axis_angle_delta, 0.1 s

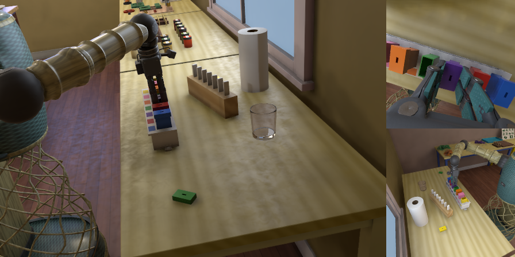R 655 -156 123, 5 12 -99, 15 -98 -11, 30. Camera 802 -1383 604, -3 89 -45, 99 -2 -11

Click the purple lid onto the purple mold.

position: 0.0 0.0 -0.5; rotation: -0.92 0.38 0.01 5.3; gripper: 2.1
